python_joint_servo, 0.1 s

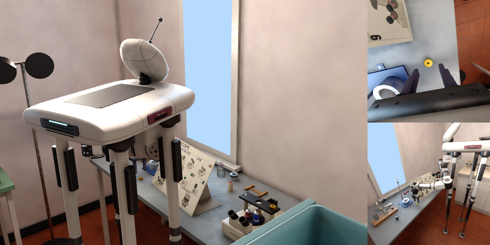R joints -110 84 101 111 100 82 107, 506 369 68, 0 0 -100, -95 32 0, 50. Torso joints 672. Base. Camera -938 -944 1026, 78 53 -33, 56 -83 -3
arm.servo_j([-1.922, 1.465, 1.761, 1.937, 1.740, 1.436, 1.863])
arm.gripper.move(0.050)
torso.move(0.672)
base.move(0.000, 0.000, 0.000)

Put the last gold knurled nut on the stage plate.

arm.servo_j([-1.921, 1.463, 1.764, 1.938, 1.743, 1.434, 1.861])
